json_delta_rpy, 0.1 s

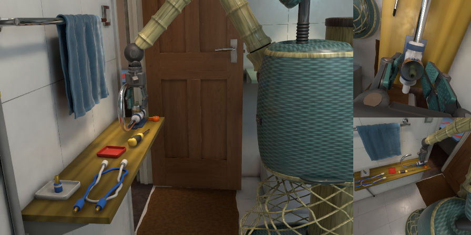R 673 -292 92, 1 0 -100, 97 -25 1, 53. Base. Camera 573 1246 457, -5 -96 -27, -100 6 -4

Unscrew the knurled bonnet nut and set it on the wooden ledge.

{"arm": {"position": {"x": -0.2, "y": 0.0, "z": -0.8}, "rotation": {"roll": 0.0, "pitch": 0.0, "yaw": -12.6}}}
